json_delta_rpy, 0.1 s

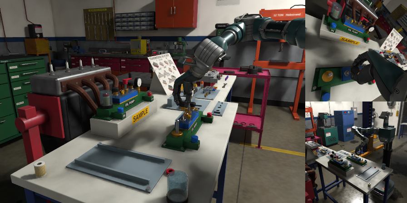R 506 -137 143, -1 -1 -100, 85 -53 0, 22, tips 16 28 124, 24 64 125, 6 65 125, -10 43 56, -22 42 51. Base. Camera 268 651 392, 41 -87 -28, -91 -42 -1

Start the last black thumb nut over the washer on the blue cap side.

{"arm": {"position": {"x": -0.4, "y": -0.2, "z": -3.9}, "rotation": {"roll": -0.1, "pitch": 0.0, "yaw": 0.1}, "grip": 0.07, "thumb": {"thumb_x": 1.0, "thumb_y": 2.0, "thumb_z": -1.0}}}
